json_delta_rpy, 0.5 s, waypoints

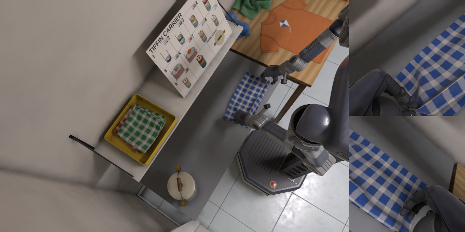R 298 -212 43, -12 7 -99, 98 14 -11, 26, tips 15 26 124, 24 67 125, 6 67 125, -10 40 66, -22 39 59. L 311 73 42, -7 -8 -99, -99 11 6, 0, tips 15 -37 125, 25 -48 125, 8 -49 126, -10 -43 56, -22 -42 51. Base. Camera 205 588 1484, 29 -21 -93, -82 -56 -13

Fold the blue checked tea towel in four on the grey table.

{"right": {"position": {"x": 0.2, "y": 0.0, "z": 0.0}, "thumb": {"thumb_x": -0.3, "thumb_y": 0.0, "thumb_z": 0.2}, "middle": {"middle_x": -0.1, "middle_y": -0.7, "middle_z": 0.1}, "ring": {"ring_x": 0.0, "ring_y": -0.1, "ring_z": -0.4}, "little": {"little_x": 0.1, "little_y": 0.1, "little_z": 0.0}}, "left": {"position": {"x": 0.6, "y": 2.0, "z": -10.4}, "rotation": {"roll": 0.1, "pitch": 1.3, "yaw": 0.0}, "thumb": {"thumb_x": 1.0, "thumb_y": -11.0, "thumb_z": -3.0}, "index": {"index_x": -1.6, "index_y": 0.6, "index_z": -0.5}, "middle": {"middle_x": -1.5, "middle_y": 1.5, "middle_z": -2.5}, "ring": {"ring_x": 0.0, "ring_y": 1.5, "ring_z": 4.5}, "little": {"little_x": 0.0, "little_y": 1.0, "little_z": 2.0}}, "base": {"forward": 0.0, "left": -0.1, "turn_left": 0.0}}
